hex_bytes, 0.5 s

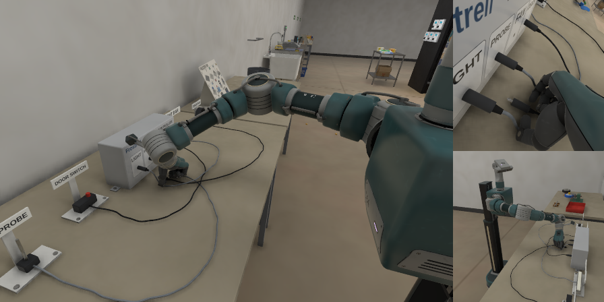R -182 482 691, -19 98 6, 33 0 94, 13, tips 18 27 106, 17 67 107, 6 44 74, -10 40 66, -21 39 59. Base. Camera 478, 2 46 89, 100 -3 0

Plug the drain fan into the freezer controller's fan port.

83C7FB804800800800E828078387FA8017D9800800800800800800800800800800800800800
